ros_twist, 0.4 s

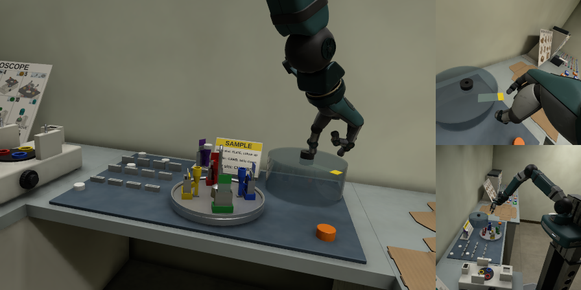R 407 -572 151, 36 4 -93, 3 -100 -3, 29, tips 15 17 125, 15 79 125, 7 44 74. Base. Camera -186 -270 313, 96 -12 -26, -10 -99 7

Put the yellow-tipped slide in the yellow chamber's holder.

twist: {linear: {x: -0.012, y: -0.010, z: -0.018}, angular: {x: 0.26, y: -0.71, z: -0.87}}
gripper: {position: 0.008}
thumb: {thumb_x: 0.001, thumb_y: 0.024, thumb_z: -0.002}
index: {index_x: 0.001, index_y: -0.032, index_z: -0.002}
middle: {middle_x: 0.000, middle_y: 0.000, middle_z: 0.000}
cmd_vel: {linear: {x: 0.000, y: 0.000}, angular: {z: 0.000}}
